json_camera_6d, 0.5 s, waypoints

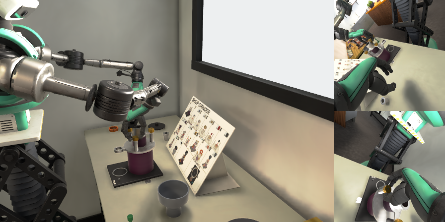R -128 104 1042, 3 94 34, -99 7 -10, 26, tips 15 26 124, 24 68 126, 6 68 125, -10 40 66, -21 39 59. L -174 -16 1367, 2 94 34, 7 -34 94, 30, tips 15 -24 124, 23 -69 125, 6 -69 125, -10 -40 66, -21 -39 59. Base. Camera 651, -2 -94 -35
{"right": {"position": [-0.128, 0.104, 1.042], "rotation": [0.122, 0.336, -0.934, -0.992, 0.068, -0.105], "gripper": 0.026, "thumb": [0.015, 0.026, 0.124], "index": [0.024, 0.068, 0.126], "middle": [0.006, 0.068, 0.125], "ring": [-0.010, 0.040, 0.066], "little": [-0.021, 0.039, 0.059]}, "left": {"position": [-0.174, -0.016, 1.367], "rotation": [-0.998, -0.003, 0.068, 0.065, -0.343, 0.937], "gripper": 0.030, "thumb": [0.015, -0.024, 0.124], "index": [0.023, -0.069, 0.125], "middle": [0.006, -0.069, 0.125], "ring": [-0.010, -0.040, 0.066], "little": [-0.021, -0.039, 0.059]}, "base": [0.000, 0.000, 0.000]}

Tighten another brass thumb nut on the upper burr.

{"right": {"position": [-0.128, 0.104, 1.041], "rotation": [0.089, 0.337, -0.937, -0.996, 0.056, -0.074], "gripper": 0.005, "thumb": [0.016, 0.034, 0.124], "index": [0.024, 0.058, 0.126], "middle": [0.006, 0.060, 0.125], "ring": [-0.010, 0.040, 0.066], "little": [-0.022, 0.039, 0.060]}, "left": {"position": [-0.174, -0.016, 1.366], "rotation": [-0.998, -0.003, 0.068, 0.065, -0.343, 0.937], "gripper": 0.030, "thumb": [0.015, -0.024, 0.124], "index": [0.023, -0.069, 0.125], "middle": [0.006, -0.069, 0.125], "ring": [-0.010, -0.040, 0.066], "little": [-0.021, -0.039, 0.059]}, "base": [0.000, 0.000, 0.000]}
